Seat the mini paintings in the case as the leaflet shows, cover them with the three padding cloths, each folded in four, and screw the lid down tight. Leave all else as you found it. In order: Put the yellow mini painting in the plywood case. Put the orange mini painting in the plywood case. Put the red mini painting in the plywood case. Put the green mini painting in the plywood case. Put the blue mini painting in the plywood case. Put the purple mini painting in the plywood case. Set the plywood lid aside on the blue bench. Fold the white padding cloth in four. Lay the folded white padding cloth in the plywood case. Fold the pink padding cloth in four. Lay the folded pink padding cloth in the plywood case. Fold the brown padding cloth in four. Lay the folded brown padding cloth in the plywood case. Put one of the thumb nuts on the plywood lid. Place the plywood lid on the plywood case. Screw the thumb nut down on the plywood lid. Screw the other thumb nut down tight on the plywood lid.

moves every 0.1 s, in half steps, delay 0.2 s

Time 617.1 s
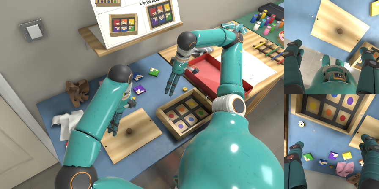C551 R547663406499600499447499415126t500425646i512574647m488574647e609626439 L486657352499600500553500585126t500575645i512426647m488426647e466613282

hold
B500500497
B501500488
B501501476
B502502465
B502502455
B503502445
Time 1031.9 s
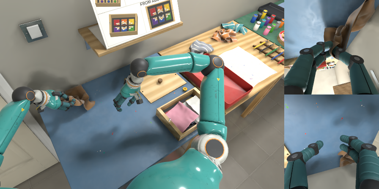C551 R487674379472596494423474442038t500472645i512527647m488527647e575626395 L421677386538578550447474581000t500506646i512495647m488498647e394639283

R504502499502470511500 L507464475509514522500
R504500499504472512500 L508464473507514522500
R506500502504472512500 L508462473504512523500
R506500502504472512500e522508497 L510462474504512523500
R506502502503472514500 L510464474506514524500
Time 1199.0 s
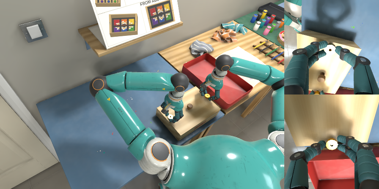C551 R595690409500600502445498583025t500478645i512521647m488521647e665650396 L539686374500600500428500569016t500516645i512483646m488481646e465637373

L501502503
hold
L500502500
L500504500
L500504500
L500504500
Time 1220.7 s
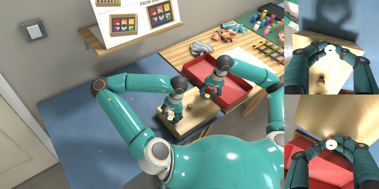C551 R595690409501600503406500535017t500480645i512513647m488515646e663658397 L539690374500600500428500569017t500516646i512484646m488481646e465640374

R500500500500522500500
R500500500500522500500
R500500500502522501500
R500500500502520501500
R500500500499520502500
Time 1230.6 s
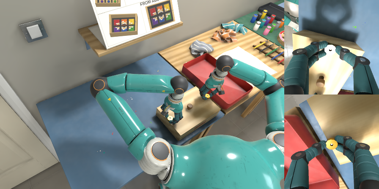C551 R595691409500600504402501483018t500481645i512515647m488516646e662662398 L539690374500600500428500569017t500516646i512484646m488481646e465640374

R500500500499578502500
R500500500499578502500
R500500500500578500500
R500500500500578500500
R500500500501578503500
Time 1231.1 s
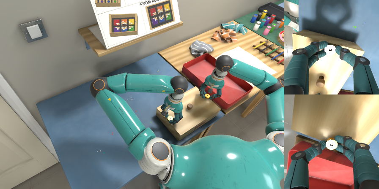C551 R595691409501600503416499554018t500481645i512515647m488516646e662661398 L539690374500600500428500569017t500516646i512484646m488481646e465640374

R500500500501578503500
R500500500500578500500
R500500500500578500500
R500500500499578502500
R500500500499578502500
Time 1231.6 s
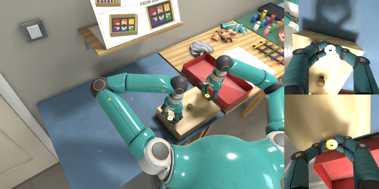C551 R595691409502600503475498597018t500481645i512515647m488516646e662660398 L539690374500600500428500569017t500516646i512484646m488481646e465640374

R500500500499578502500
R500500500499578502500
R500500500500578500500
R500500500500578500500
R500500500501578503500
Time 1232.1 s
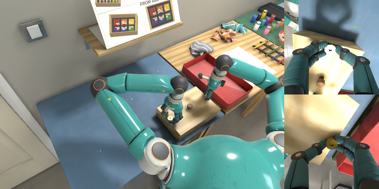C551 R595691409501600501548498588018t500481645i512515647m488516646e662660398 L539690374500600500428500569017t500516646i512484646m488481646e465640374

R500500500501578503500
R500500500500564500500
R500500500500532500500
hold
hold
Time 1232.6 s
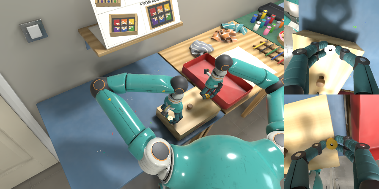C551 R595691409501600501591498541018t500481645i512515647m488516646e663659398 L539690374500600500428500569017t500516646i512484646m488481646e465640374

R500500500500500500500t500503500i500497499m500498500
Rt500501500i500499500m500499500
Rt500499500i500501500m500501500
Rt500498500i500502500m500502500
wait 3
Rt500501500
hold
hold
R500500500500488500500
R500500500500464500500
R500500500501446498500
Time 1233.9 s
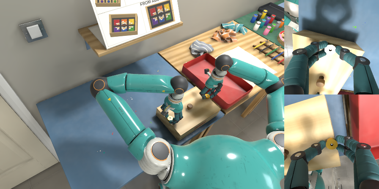C551 R595691409501600502591499541021t500479645i512518647m488518646e663659398 L539690374500600500428500569017t500516646i512484646m488481646e465640374

R500500500501440498500t500501499
R500500500500440500500
R500500500500440500500
R500500500501440498500
R502500501501440498500
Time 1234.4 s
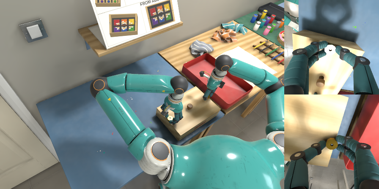C551 R595691409501600502559498581022t500479645i512518647m488518646e662660398 L539690374500600500428500569017t500516646i512484646m488481646e465640374

R502500501499440497500t500501500
R500500500499440497500
R500500500500440500500
R500502500500440500500t500502500
R500502500500440500500 Li500505498m500504499
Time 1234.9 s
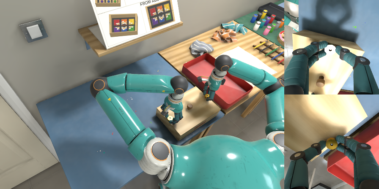C551 R595691409502600502505497600022t500479645i512518647m488518646e661661398 L539690374500600500428500569017t500516646i512484646m488481646e465640374

R500500500501438498500
R500500500501438498500
R499500502500440500500
R499500502500440500500t500501499
R500500500501440498500
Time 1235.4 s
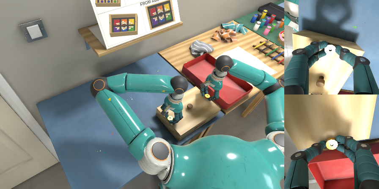C551 R595691409501600503449498586021t500480645i512518647m488518646e661662398 L539690374500600500428500569017t500516646i512483646m488481646e465640374

R502500501501440498500t500502499
R501500503501440498500
R499500502501440498500
R500502500498440499500
R500502500498438499500
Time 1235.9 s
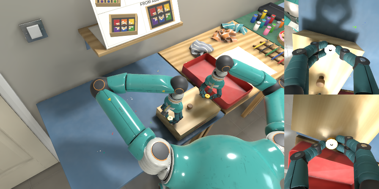C551 R595691409501600504410499544022t500479645i512518647m488518646e662663398 L539690374500600500428500569017t500516646i512483646m488481646e465640374

R500500500501438498500
R500500500501440498500t500502500
R500500500500440500500
R498502499500440500500
R499502497501452498500
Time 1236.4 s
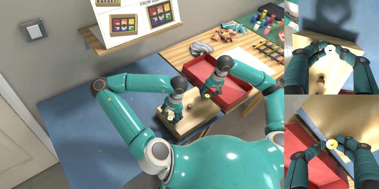C551 R595691409500600503401500488021t500480645i512518647m488518646e661664398 L539690374500600500428500569017t500516646i512483646m488481646e465640374

R501502498501476498500t500502499
hold
hold
R500500500500500500500
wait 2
R498502499
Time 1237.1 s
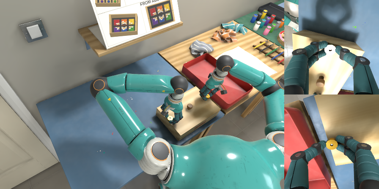C551 R595691409500600503408501461021t500480645i512517647m488518646e661664398 L539690374500600500428500569017t500516646i512483646m488481646e465640374

hold
hold
Rt500499500i500496500m500497500
Rt500499501i500495500m500495500
R499500502t500499501i500495500
Ri500495500m500498500
Rt500502499i500498499
Rt500506498i500496498m500496498
Rt500507498i500495498m500495498
R500500500
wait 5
R500500500500514500500t500506498
R500500500500546500500i500494498
